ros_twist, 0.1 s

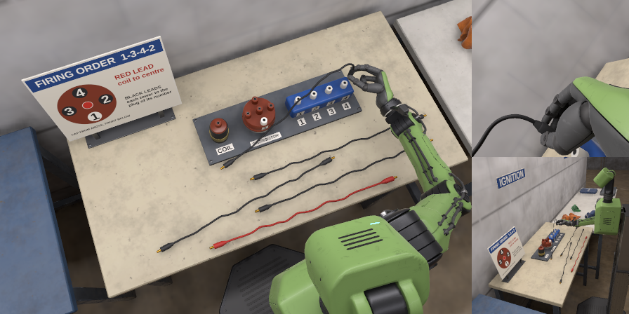R 531 -477 141, 76 65 -3, 65 -76 0, 10, tips 14 35 124, 23 60 125, 6 60 125, -10 43 56. Base. Camera 140 136 1242, 28 -15 -95, -47 -88 0

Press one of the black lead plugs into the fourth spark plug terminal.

twist: {linear: {x: 0.011, y: 0.019, z: -0.050}, angular: {x: -0.16, y: -0.11, z: 0.00}}
gripper: {position: 0.000}
thumb: {thumb_x: 0.000, thumb_y: 0.000, thumb_z: 0.000}
index: {index_x: 0.000, index_y: 0.000, index_z: 0.000}
middle: {middle_x: 0.000, middle_y: 0.000, middle_z: 0.000}
ring: {ring_x: 0.000, ring_y: 0.000, ring_z: 0.000}
cmd_vel: {linear: {x: 0.000, y: 0.000}, angular: {z: 0.00}}
